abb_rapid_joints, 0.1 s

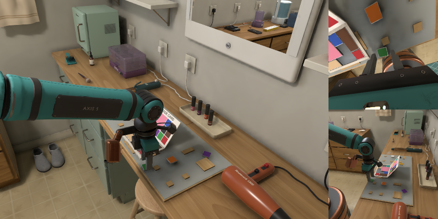R joints -17 -2 114 0 67 -164, 591 159 41, 0 0 -100, 1 -100 0, 39. Base. Camera 393 -461 663, 32 78 -53, 93 -37 3
MoveAbsJ [-16.7,-1.7,114.3,0.1,67.1,-164.2], vmax, fine, tool0;
g_MoveTo 39.4;
Set_base [0.0,0.0,0.0];

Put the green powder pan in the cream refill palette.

MoveAbsJ [-16.7,-1.4,115.1,0.1,66.0,-164.1], vmax, fine, tool0;
Set_base [0.1,0.0,0.0];
